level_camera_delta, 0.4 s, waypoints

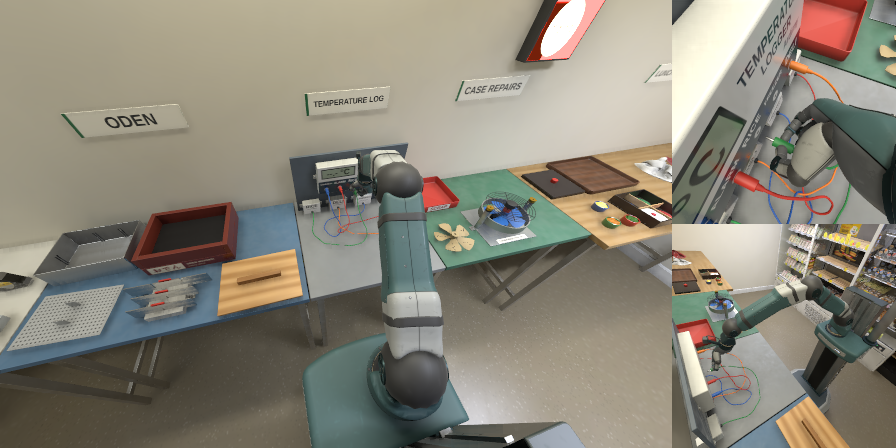R 80 655 794, -61 73 32, 79 58 19, 2, tips 18 35 106, 19 57 109, 7 45 63. Base. Camera 794, 0 74 68, 100 0 0

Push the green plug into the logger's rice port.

R499498511500500500499t501509496i502490495m500500500 B500500500
